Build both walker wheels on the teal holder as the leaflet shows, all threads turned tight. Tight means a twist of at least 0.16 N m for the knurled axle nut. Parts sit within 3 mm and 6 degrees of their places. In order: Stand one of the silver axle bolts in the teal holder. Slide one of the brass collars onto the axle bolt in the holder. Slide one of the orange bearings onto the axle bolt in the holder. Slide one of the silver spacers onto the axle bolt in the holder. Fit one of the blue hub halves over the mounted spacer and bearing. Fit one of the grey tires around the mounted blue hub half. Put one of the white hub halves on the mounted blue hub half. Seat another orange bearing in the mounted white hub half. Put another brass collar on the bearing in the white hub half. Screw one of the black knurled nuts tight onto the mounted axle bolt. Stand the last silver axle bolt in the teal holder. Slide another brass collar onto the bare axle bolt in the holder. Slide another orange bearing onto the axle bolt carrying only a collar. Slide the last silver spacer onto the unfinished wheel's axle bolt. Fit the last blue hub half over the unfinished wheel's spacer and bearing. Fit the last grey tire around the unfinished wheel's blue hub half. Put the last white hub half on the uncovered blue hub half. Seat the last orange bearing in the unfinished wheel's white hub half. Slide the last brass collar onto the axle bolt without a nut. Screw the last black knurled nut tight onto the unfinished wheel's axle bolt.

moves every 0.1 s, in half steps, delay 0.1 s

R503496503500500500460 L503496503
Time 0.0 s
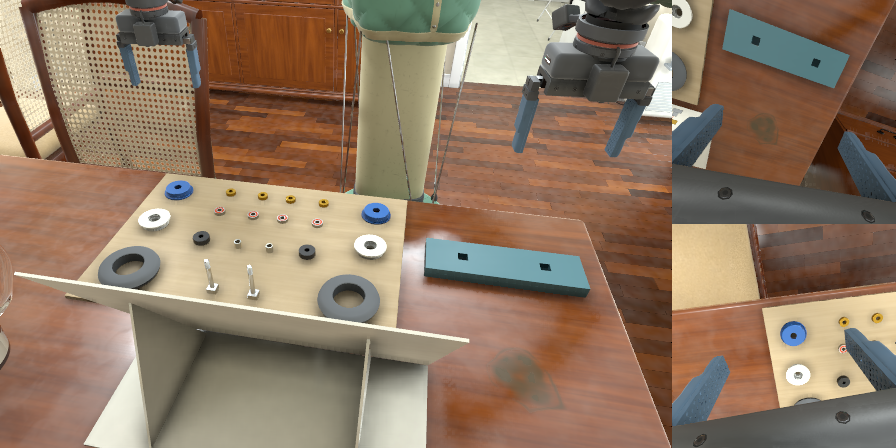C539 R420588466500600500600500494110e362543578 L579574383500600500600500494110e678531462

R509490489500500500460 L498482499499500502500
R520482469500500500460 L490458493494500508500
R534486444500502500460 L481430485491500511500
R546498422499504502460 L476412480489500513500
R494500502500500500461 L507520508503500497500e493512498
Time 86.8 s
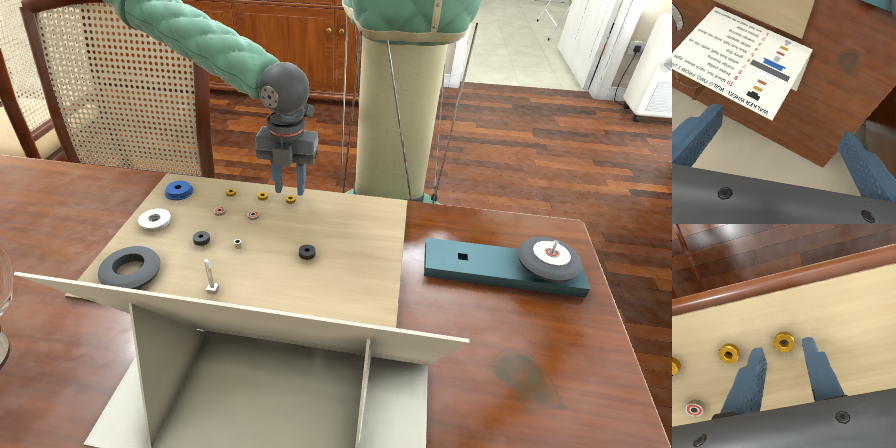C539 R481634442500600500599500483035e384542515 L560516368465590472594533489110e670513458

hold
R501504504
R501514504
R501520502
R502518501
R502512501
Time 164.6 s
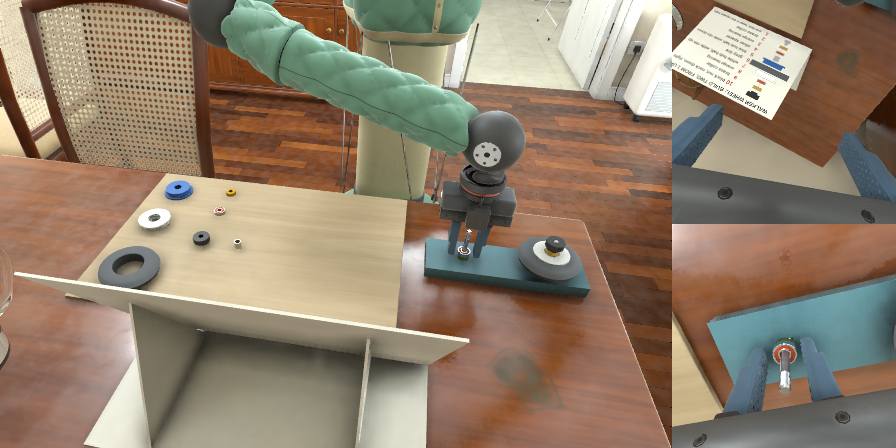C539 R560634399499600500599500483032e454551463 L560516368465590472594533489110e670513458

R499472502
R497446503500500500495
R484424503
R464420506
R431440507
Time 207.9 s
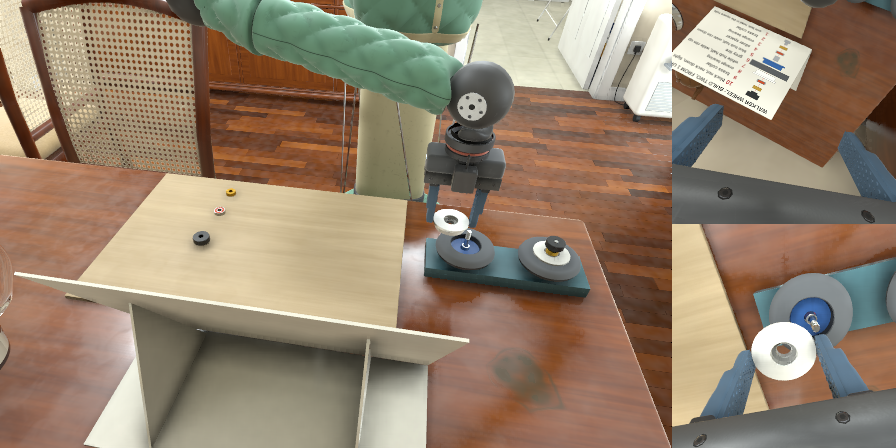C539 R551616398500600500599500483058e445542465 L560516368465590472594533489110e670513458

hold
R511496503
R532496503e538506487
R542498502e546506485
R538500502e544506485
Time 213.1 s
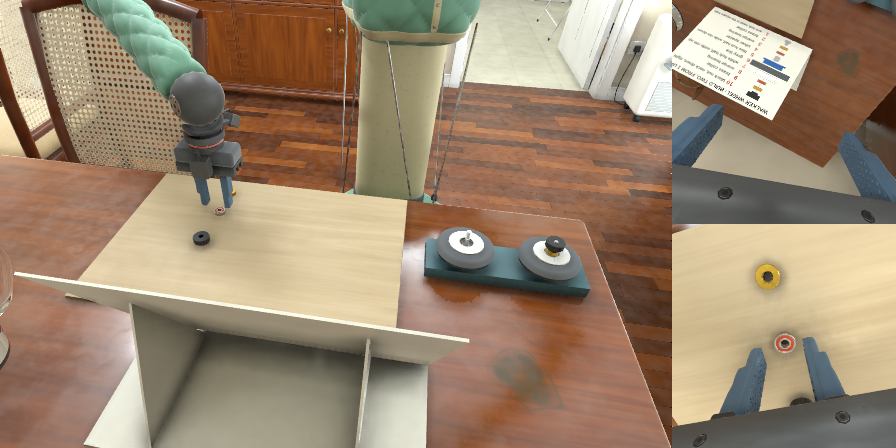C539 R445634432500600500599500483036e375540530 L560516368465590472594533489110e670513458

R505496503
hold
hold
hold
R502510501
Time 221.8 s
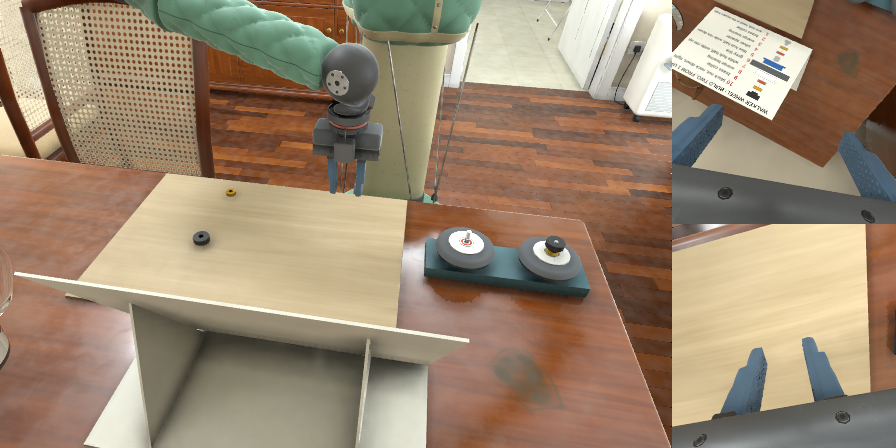C539 R503619424500600500599500483035e401539494 L560516368465590472594533489110e670513458

R401512545e440500565
R403514545e442494567
R403514547
R405516546
R405520544
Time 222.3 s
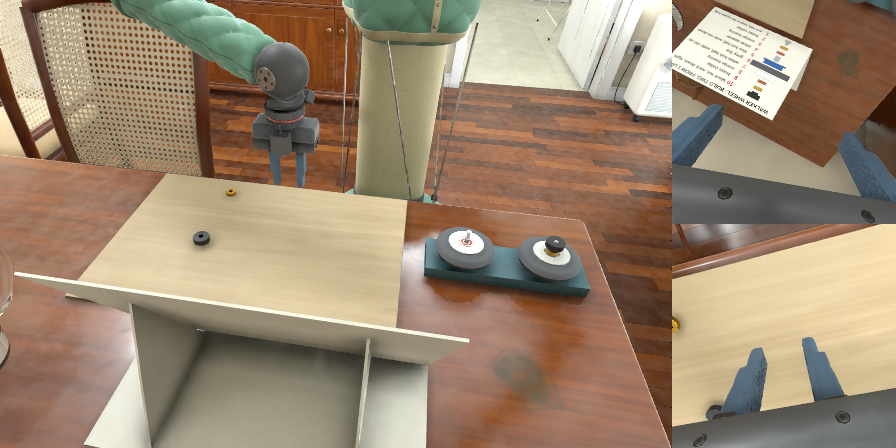C539 R473624437500600500599500483035e383538516 L560516368465590472594533489110e670513458

R406522544
R406526544
R410528541
R428528533e478498546
R447526526
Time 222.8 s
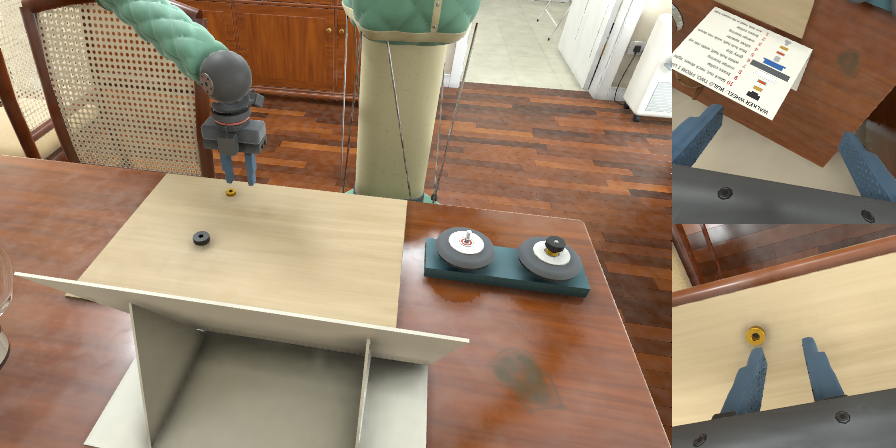C539 R452631446500600500599500483035e371538537 L560516368466590472594533489110e670513458

R475514514
hold
hold
hold
R501496502
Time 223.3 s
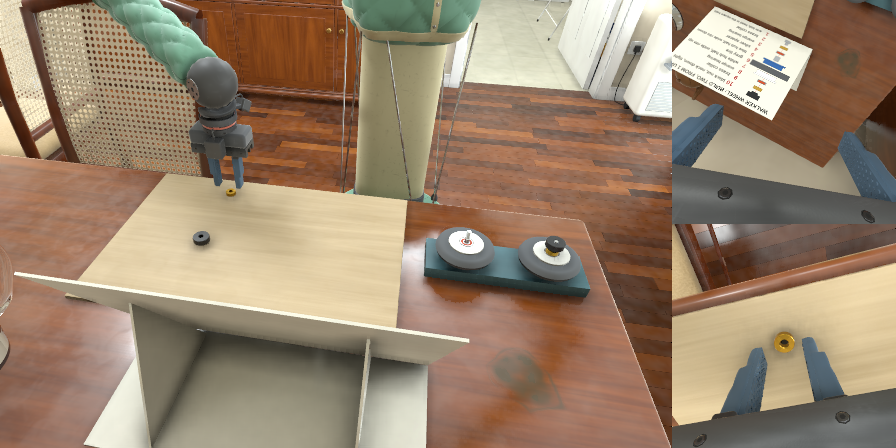C539 R448634448500600500599500483035e370537539 L560517368465590472594533489110e670513458

hold
hold
hold
R504496501
hold
hold
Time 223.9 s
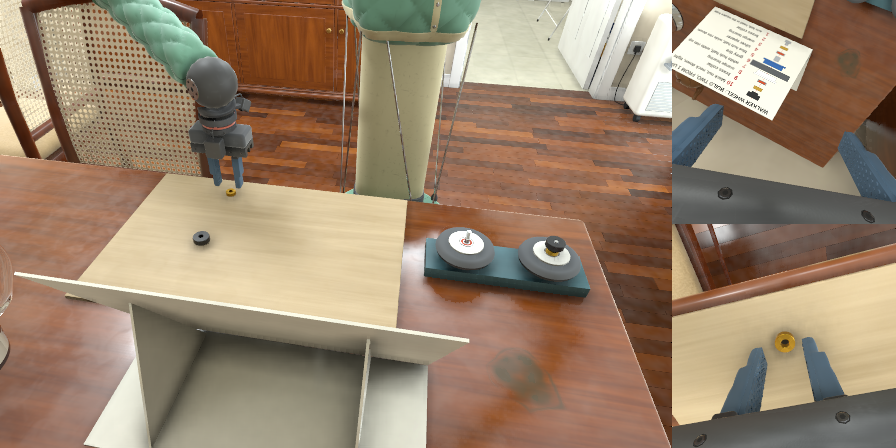C539 R448634448500600500599500483035e370538539 L560516368465590472594533489110e670513458

hold
R501506502
R501514502
R503518503
R503518503
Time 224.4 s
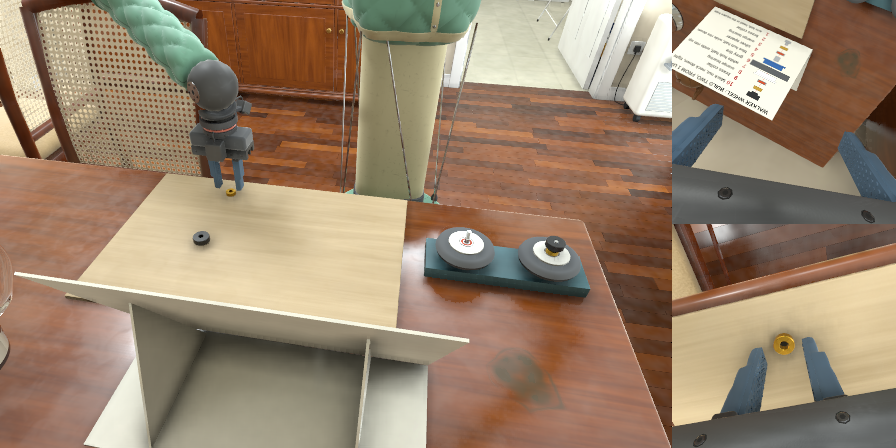C539 R448636448500600500599500483035e371539539 L560516368465590472594533489110e670513458

R502514501
R502508501
hold
hold
R501496502500500500479
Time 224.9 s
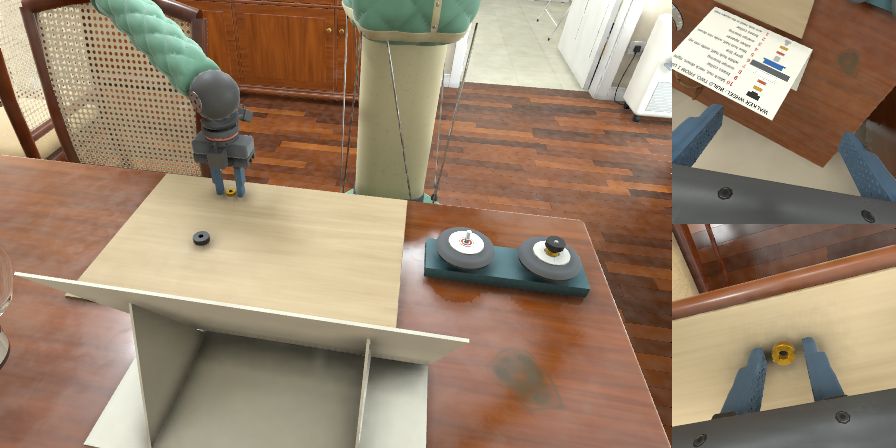C539 R448639448500600500599500483035e371540538 L560516368465590472594533489110e670513458

hold
hold
hold
R504494501
R513476496500500500493
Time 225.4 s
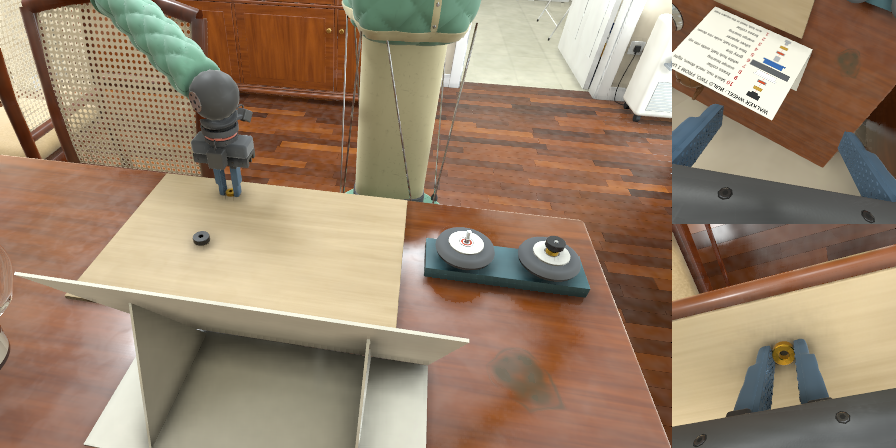C539 R448639448500600500599500483020e371540538 L560516368465590472594533489110e670513458

R528458490500500500504
R555450480
R578452469
R591456461e545500412
R591464461e548500413
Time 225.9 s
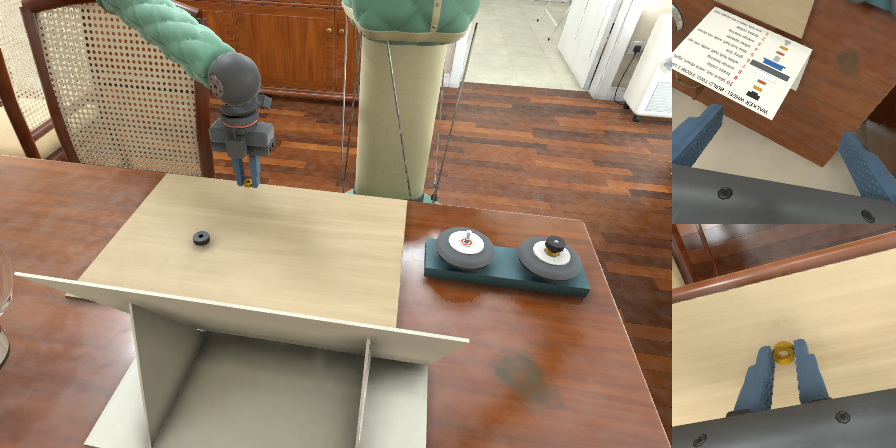C539 R464628441500600500599500483020e377538526 L560516368465590472594533489110e670513458

R595466460e554504412
R593470463e557508415
R597470460e566508410
R598474459e567508414
R599478461e573506414
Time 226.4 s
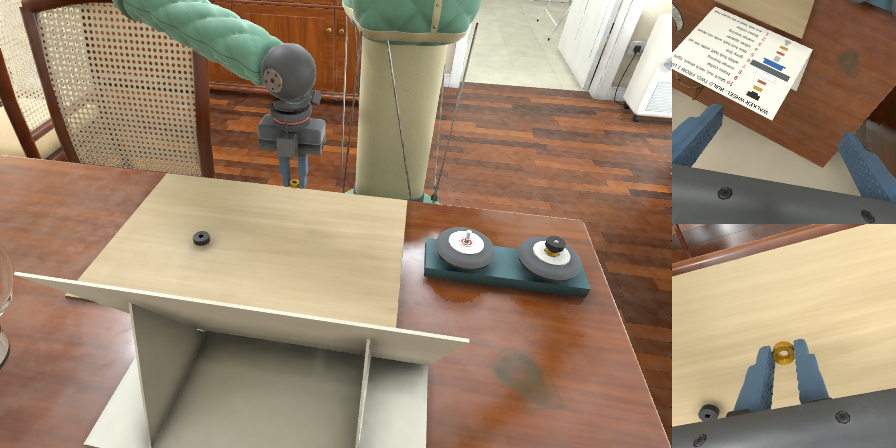C539 R490621429500600501599500483020e391539504 L560516368466590472594533489110e670513458

R597478460498500501500
R597478460
R597480460
R597480460
R595482462
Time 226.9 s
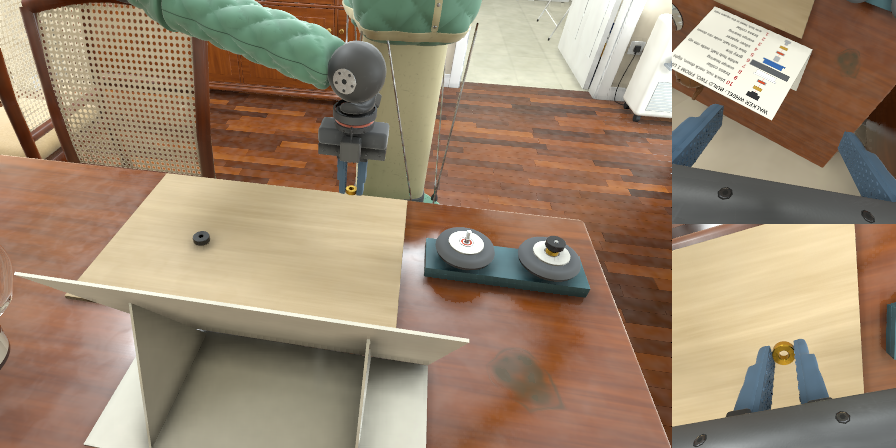C539 R516616418500600500599500483020e411539485 L560517368465590472594533489110e670513458

R595484462e591502434
R599484459
R597484460
R599488459
R595490460
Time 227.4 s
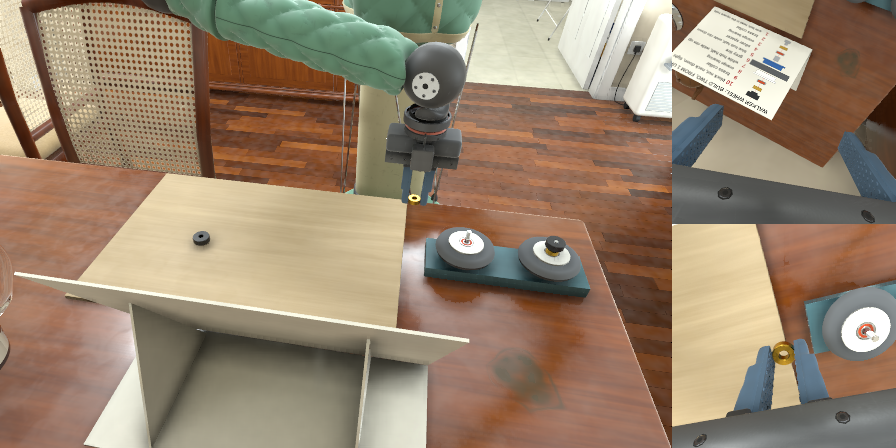C539 R542613406500600500599501483020e434539470 L560516368465590472594533489110e670513458

R591490463
R577494470
R558498477
R530500487
hold
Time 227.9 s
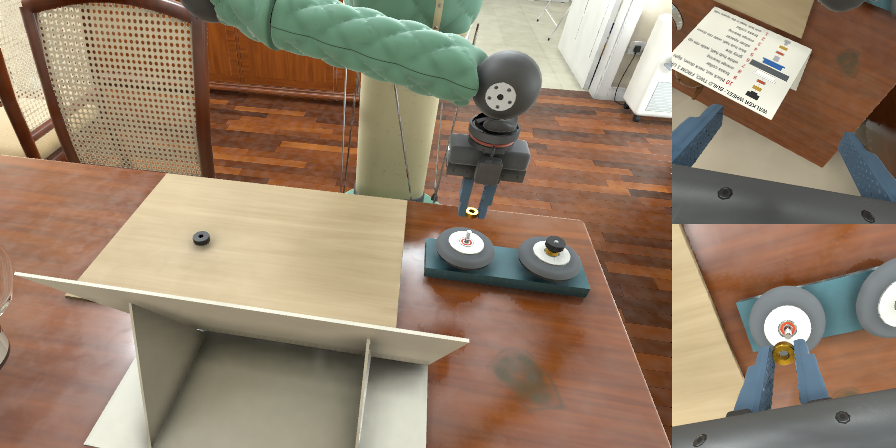C539 R561613398499600500599501483020e452540462 L561517368465590472594533489110e670513458

hold
R497496503
hold
hold
hold
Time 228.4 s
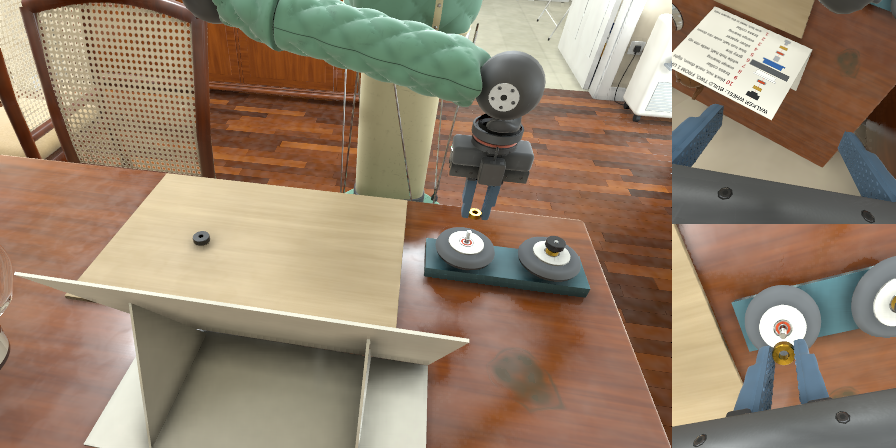C539 R561613398500600500599500483020e452540462 L561516368465590472594533489110e670513458

hold
hold
R497512503
R497526503
R497532503
R499528502
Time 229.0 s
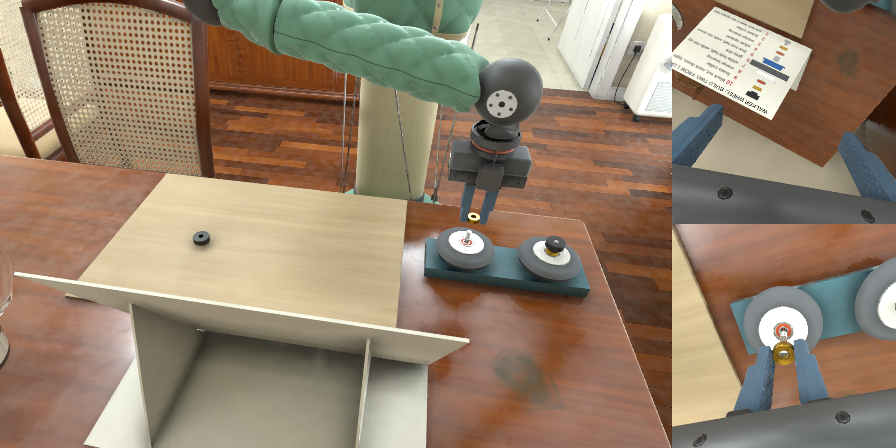C539 R560617398500600500599500483020e453542463 L560516368465590472594533489110e670513458

R499522502
R499514502
R499508502
hold
hold
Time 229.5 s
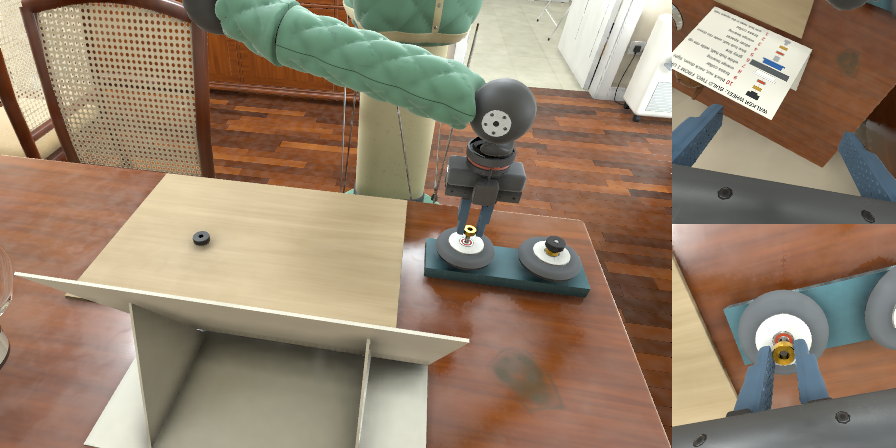C539 R560622398500600500599500483020e453544463 L560516368465590472594533489110e670513458

hold
R499510502
R499522502
R499522502
R499512502500500500511
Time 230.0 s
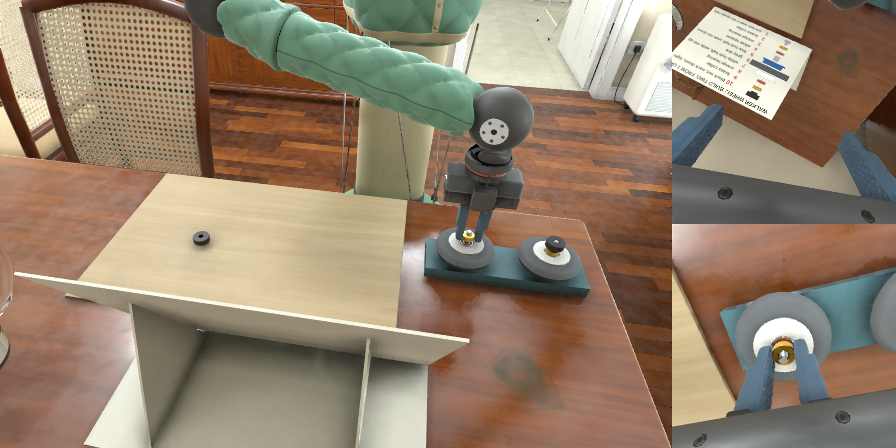C539 R560627398500600500599500483020e454547463 L560517368465590472594533489110e670513458

R499502502
hold
hold
R499492502
R499472502
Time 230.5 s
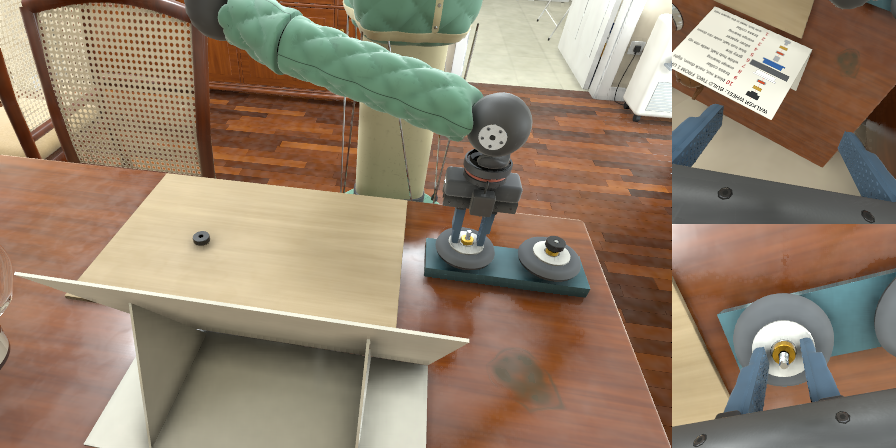C539 R560626398500600500599500483031e454547463 L560516368465590472594533489110e670513458

R490452503500500500513
R456448506500502500500
R419458509500504500500
R399474511499506498500
R395486512499510498500
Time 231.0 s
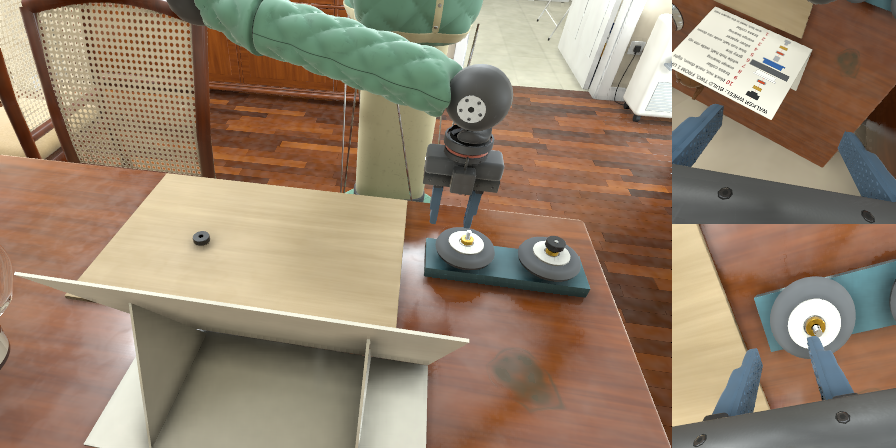C539 R546616400500600500598500480044e440541468 L560516368465590472594533489110e670513458

R395494512500510500500
R397498511501510502500
R397500511502510501500e438496537
R393502512502512499500
R391502513500512500500
